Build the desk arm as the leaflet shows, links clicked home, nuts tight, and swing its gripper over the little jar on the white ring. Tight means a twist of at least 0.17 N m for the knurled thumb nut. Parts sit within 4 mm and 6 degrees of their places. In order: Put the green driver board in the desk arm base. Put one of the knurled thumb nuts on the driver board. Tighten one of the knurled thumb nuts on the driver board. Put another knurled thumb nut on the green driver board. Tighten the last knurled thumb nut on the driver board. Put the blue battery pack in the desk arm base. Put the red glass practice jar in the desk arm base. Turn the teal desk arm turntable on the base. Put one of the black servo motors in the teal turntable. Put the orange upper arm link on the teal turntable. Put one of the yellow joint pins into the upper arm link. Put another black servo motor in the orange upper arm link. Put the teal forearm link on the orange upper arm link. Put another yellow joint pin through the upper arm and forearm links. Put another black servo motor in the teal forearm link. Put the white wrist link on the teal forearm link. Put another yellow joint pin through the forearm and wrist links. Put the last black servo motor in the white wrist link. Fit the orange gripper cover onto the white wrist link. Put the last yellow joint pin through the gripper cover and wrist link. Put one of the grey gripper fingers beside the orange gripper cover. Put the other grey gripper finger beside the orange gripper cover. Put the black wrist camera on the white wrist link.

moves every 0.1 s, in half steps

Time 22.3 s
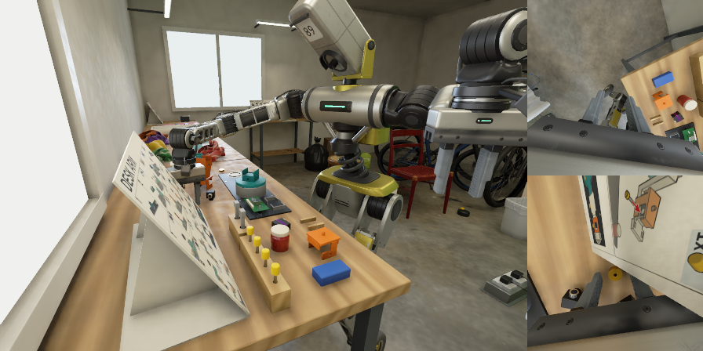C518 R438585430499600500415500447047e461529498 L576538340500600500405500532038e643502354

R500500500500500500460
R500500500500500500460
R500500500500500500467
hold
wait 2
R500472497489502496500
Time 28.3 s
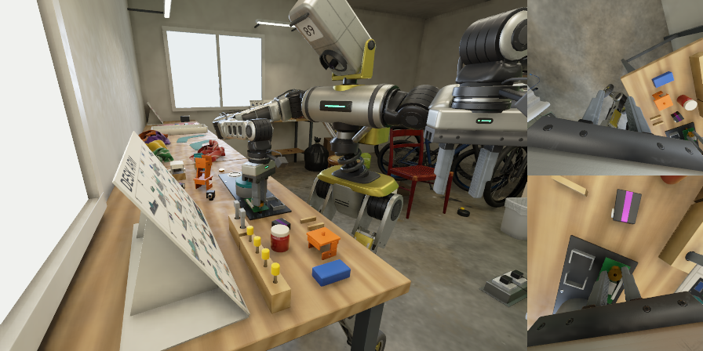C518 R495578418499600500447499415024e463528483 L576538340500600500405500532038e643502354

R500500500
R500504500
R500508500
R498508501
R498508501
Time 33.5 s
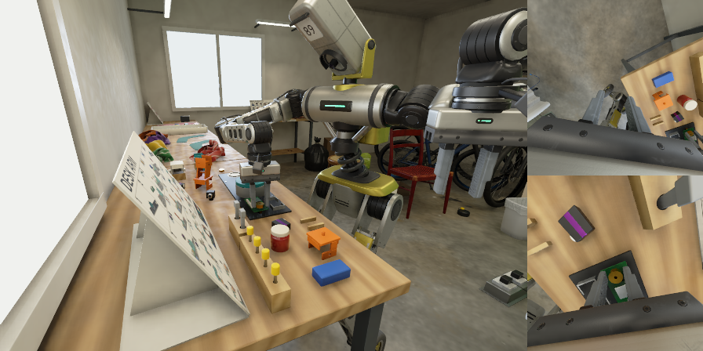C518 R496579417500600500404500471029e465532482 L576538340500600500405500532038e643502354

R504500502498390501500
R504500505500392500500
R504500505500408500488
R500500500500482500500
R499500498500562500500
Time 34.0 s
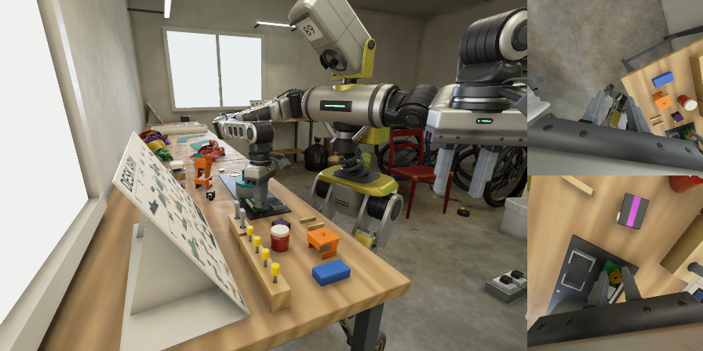C518 R496579417500600500449500414024e464528482 L576538340500600500405500532038e643502354

R498500497500602500500
R496500498502610499500
R496500498500610497504
R494500499500608500500
R494500499500608500500
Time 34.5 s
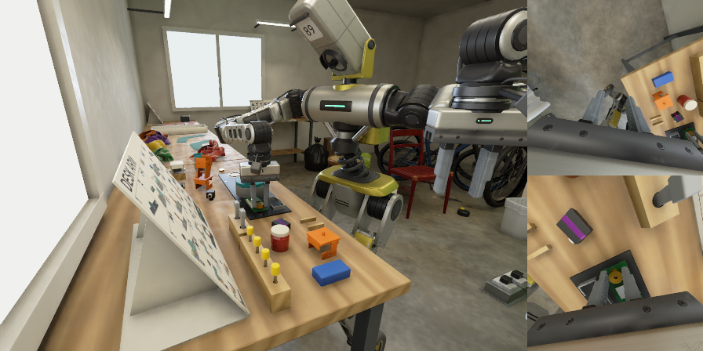C518 R496579417500600500401500485024e465533482 L576538340500600500405500532038e643502354

R494500502500594500514
R497500500500520500505
R503500500500440500500
R507500499500404500500
R506500501500398500500
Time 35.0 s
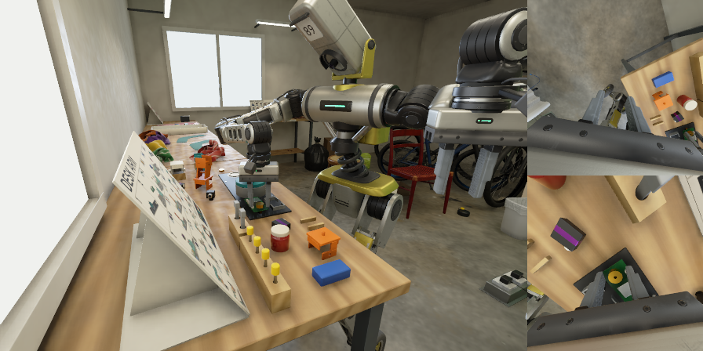C518 R495579417500600500400500493038e465532482 L576538340500600500405500532038e643502354

R506500501500398500500
R504500502498398501500
R504500502500396500500
R502500503500404500500
R502500503500440500500
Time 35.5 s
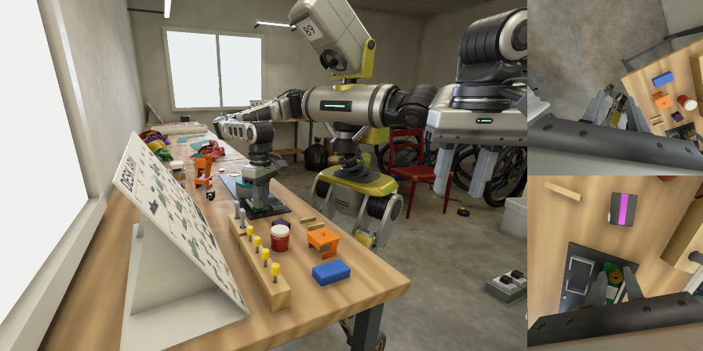C518 R497579417500600500448500415029e464528482 L576538340500600500405500532038e643502354

R501500502
hold
hold
R499500498500544500488
R498500497500586500500
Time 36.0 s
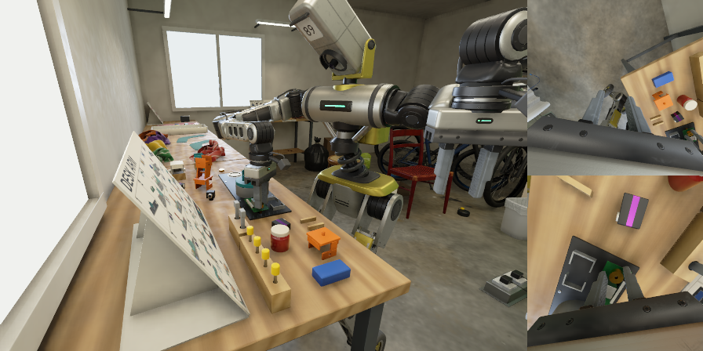C518 R496579417500600500444500417024e464528481 L576538340500600500405500532038e643502354

R498500497500602500500
R496500498500602500500
R496500498499602498500
R494500499499604498500
R494500499500604500500e507522502
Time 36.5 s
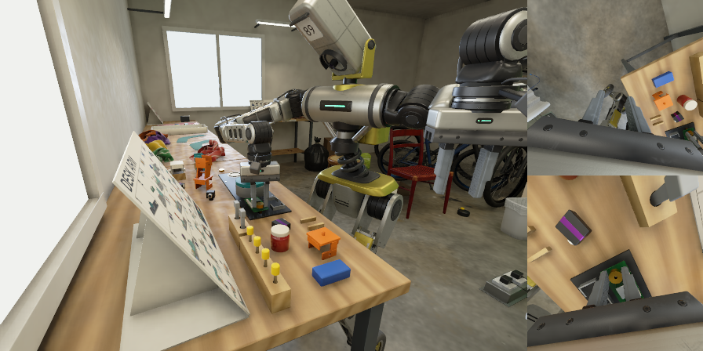C518 R495579417500600500400500498023e465532482 L576538340500600500405500532038e643502354

R496500501502588499514
R498500501500514500506
R503500500500434500500
R504500499500398500500
R504500499500392500500
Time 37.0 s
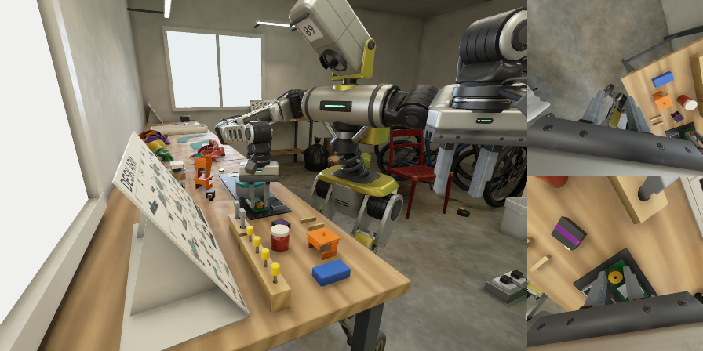C518 R495579417500600500400500490029e465532482 L576538340500600500405500532038e643502354

R507500502500392500500
R505500504498392501500
R504500505498390501500
R502500503500406500488
R500500500500482500500
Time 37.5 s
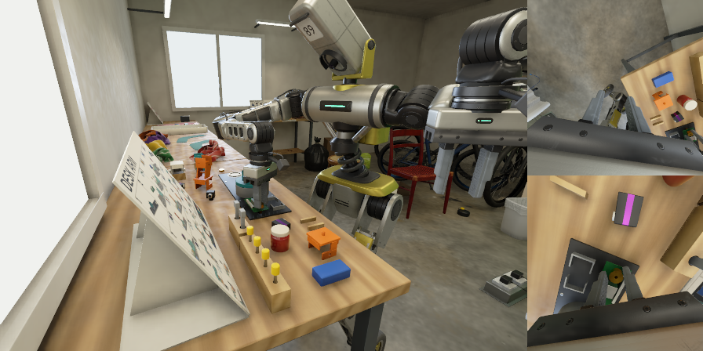C518 R496579418500600500453500412024e464528482 L576538340500600500405500532038e643502354

R499500498502564499500
R498500497502602499500
R498500497500608500493
R496500498500608500504
R494500499499610498500
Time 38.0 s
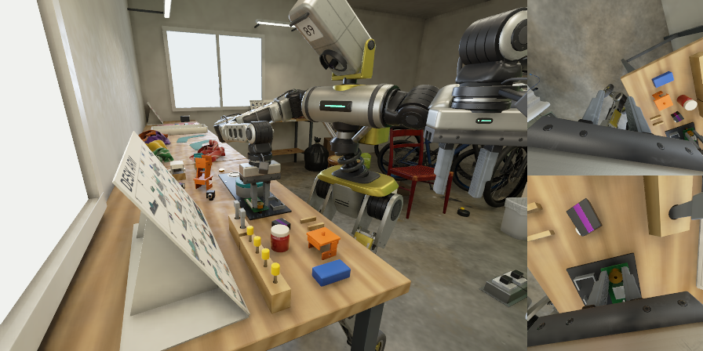C518 R496579417500600500406500465024e465531481 L576538340500600500405500532038e643502354

R494500499499610498500
R494500499500594500514
R497500500500518500505
R503500500500436500500
R506500501500398500500
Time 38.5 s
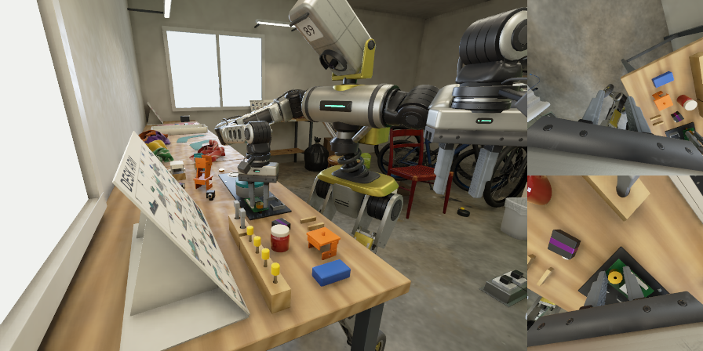C518 R495579417500600500402500521029e465533482 L576538340500600500405500532038e643502354

R506500501500390500500
R504500502500390500500
R505500504500392500500
R505500504500392500500
R502500503498406501488
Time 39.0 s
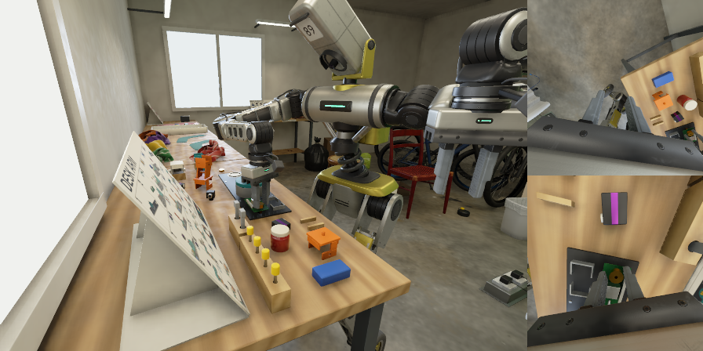C518 R496579417500600500431501427029e464528482 L576538340500600500405500532038e643502354

R500500500500482500500
R499500498500564500500
R498500497500602500500
R496500498500608500500
R496500498500610500500
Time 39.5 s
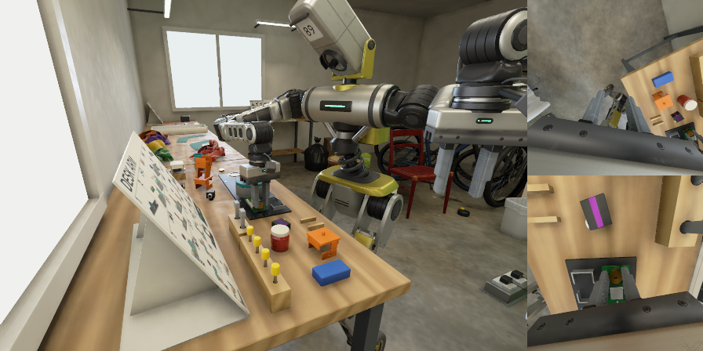C518 R496579417500600500410500456023e464530482 L576538340500600500405500532038e643502354

R494500499500610500500
R494500499500608500500e506524505
R496500501500594500515
R498500501500518500506
R502500499500436500500
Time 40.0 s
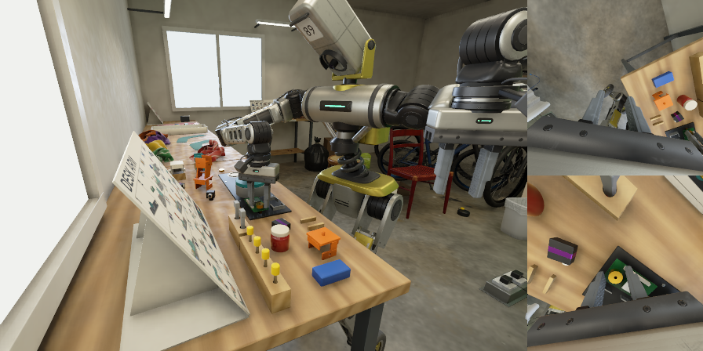C518 R495579417500600500406500533036e466534482 L576538340500600500405500532038e643502354

R504500499500398500500
R506500501500392500500
R505500504500392500500
R505500504500392500500
R505500504500390500500
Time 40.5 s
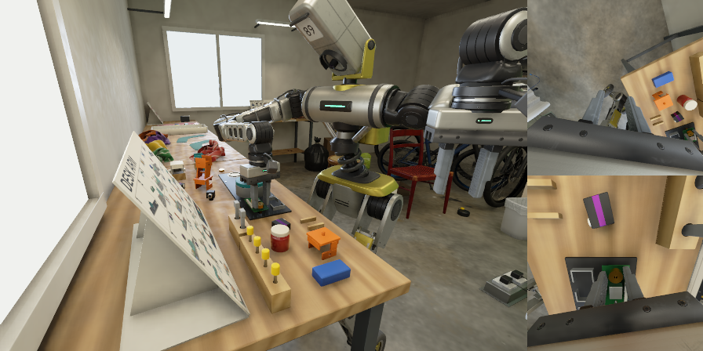C518 R496579417500600500424500435029e464530482 L576538340500600500405500532038e643502354

R502500503500406500488
R500500500500482500500
R499500498502564499500
R498500497502602499500
R496500498500608500500
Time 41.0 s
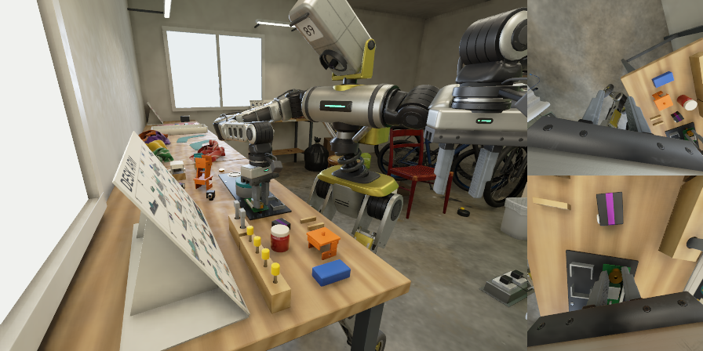C518 R496579417500600500421500439024e464530481 L576538340500600500405500532038e643502354

R496500498500608500500
R494500499500610500500
R494500499500610500500
R494500499500594500515
R497500500500520500506
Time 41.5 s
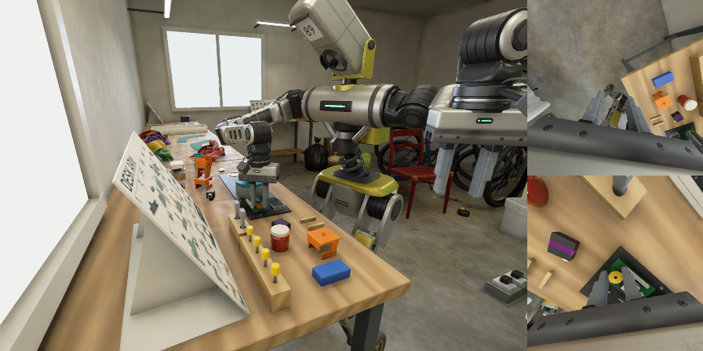C518 R495579417500600500403500525024e466534482 L576538340500600500405500532038e643502354

R503500500500440500500
R506500501500404500500
R506500501500398500500
R504500502500396500500
R504500502500396500500
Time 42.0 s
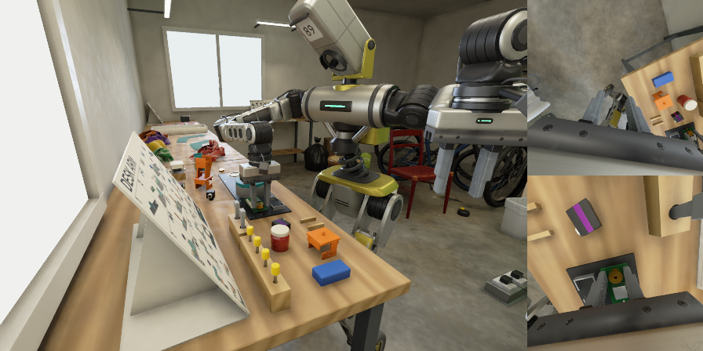C518 R496579417500600501410500456030e464530481 L576538340500600500405500532038e643502354

R505500504500398500500
R504500505500404500500
R501500502500440500500
hold
hold
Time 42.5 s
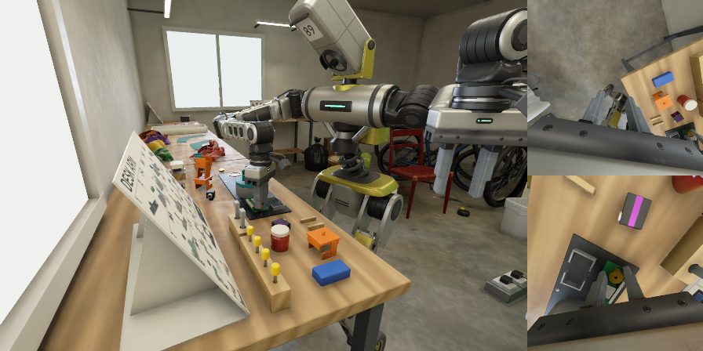C518 R497579418500600500456500410030e464527481 L576538340500600500405500532038e643502354

R501500502499500498500
hold
R500500500500500500500
R499500498500508500488
R499500498500544500500
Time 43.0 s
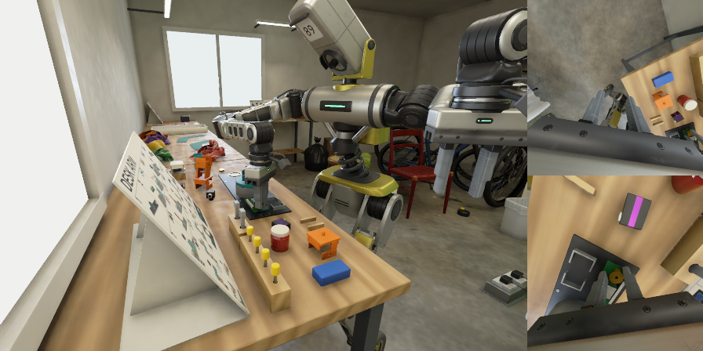C518 R497579418500600500455500411028e464528482 L576538340500600500405500532038e643502354

R499500498500582500500
R498500497502600499500
R496500498502602499493
R494500499500602500500
R494500499500604500504
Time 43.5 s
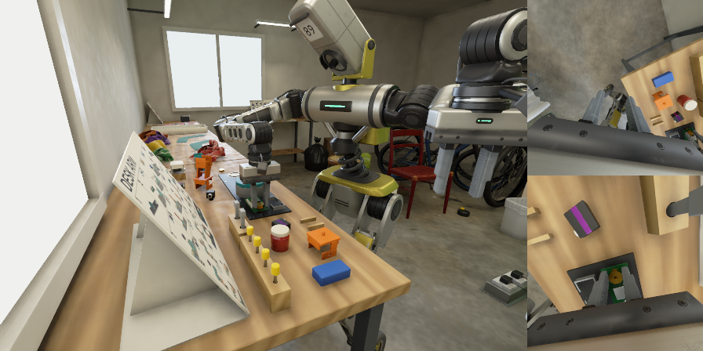C518 R496580417500600500402500479024e465531482 L576538340500600500405500532038e643502354

R494500499500604500500
R496500501500588500515e507522502
R498500501500514500505
R503500500500434500500
R504500499500398500500
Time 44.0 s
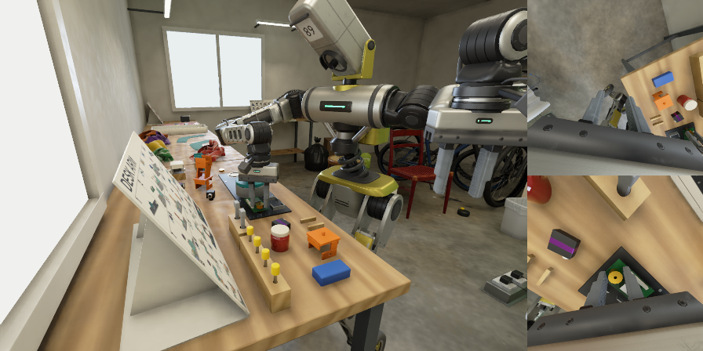C518 R495580417500600500401500511029e465533482 L576538340500600500405500532038e643502354

R506500501500392500500
R507500502500392500500
R504498502500392500500
R502500503500390500500
R502500503500406500488
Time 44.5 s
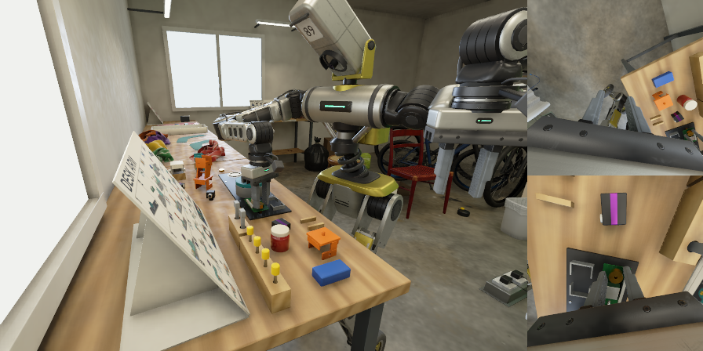C518 R496579417500600500439500421029e464529482 L576538340500600500405500532038e643502354

R501500502500482500500
R499500498500564500500
R498500497500602500500
R498500497500608500500
R496500498500608500500
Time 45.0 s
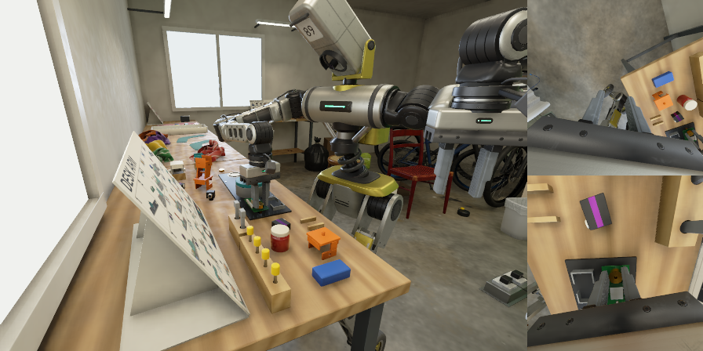C518 R496580417500600500410500456023e465531482 L576538340500600500405500532038e643502354

R494500499500610500500
R494500499499610498500
R494500499499594498514
R497500500500518500506
R502500499500436500500
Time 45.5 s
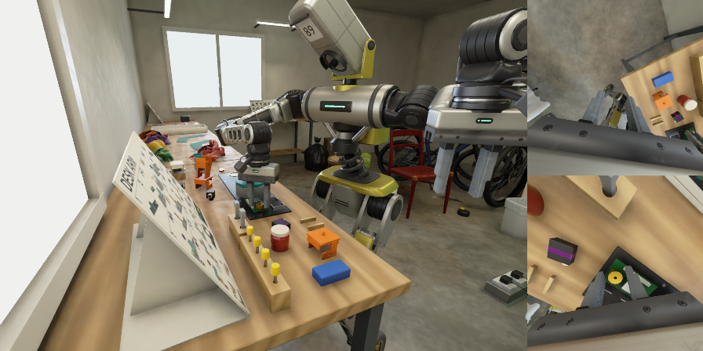C518 R495580417500600500404500528028e466534482 L576538340500600500405500532038e643502354

R506500501500398500500
R507500502500392500500
R506500501500390500500
R504500502500390500500
R504500505500392500500
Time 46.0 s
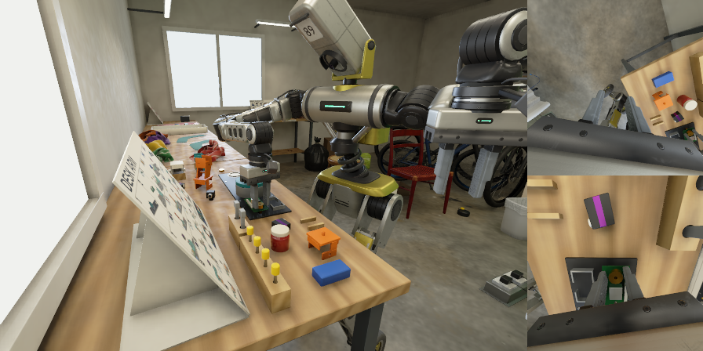C518 R496580417500600500418500443029e464529482 L576538340500600500405500532038e643502354

R504500505500408500488
R501500502500482500500
R500500497500562500500
R498500497500602500500
R498500497500610500500
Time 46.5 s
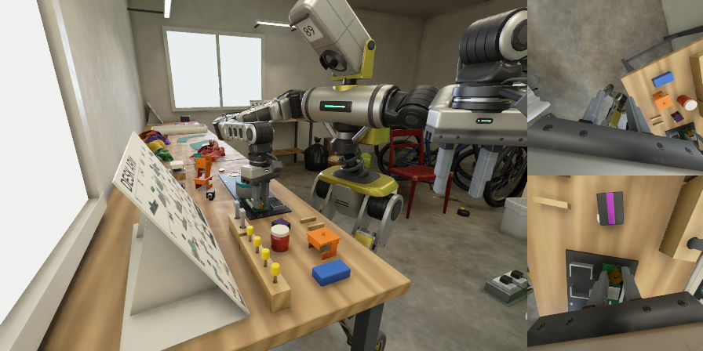C518 R496580417500600500421500438024e464529482 L576538340500600500405500532038e643502354

R496500498500610500504
R496500498499608498500
R494500499499608498500
R494500499500594500514
R497500500500518500505
